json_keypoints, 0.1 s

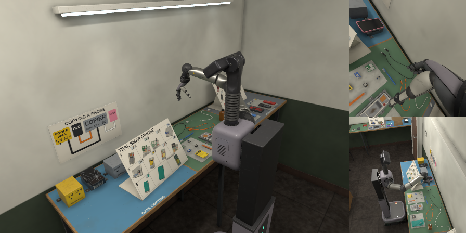R 541 -245 338, -37 -4 -93, 92 9 -38, 81, tips 12 -10 103, 17 87 105, 3 89 105, -10 89 102. Base. Camera -407 860 917, 62 -65 -44, -74 -67 -5
{"arm": {"points": [585.5, -241.0, 449.5, 494.2, -249.7, 357.1, 587.0, -240.9, 319.4], "thumb": [12.3, -10.1, 103.3], "index": [17.3, 86.8, 105.0], "middle": [3.3, 89.4, 105.2], "ring": [-10.1, 89.4, 102.3]}, "base": [0.0, 0.0, 0.000]}

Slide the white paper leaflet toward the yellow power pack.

{"arm": {"points": [585.4, -241.1, 449.5, 494.1, -249.8, 357.2, 586.9, -241.0, 319.4], "thumb": [12.3, -10.4, 103.5], "index": [17.7, 88.4, 104.5], "middle": [3.3, 89.6, 105.1], "ring": [-10.2, 89.2, 102.1]}, "base": [-1.7, 64.1, 0.003]}
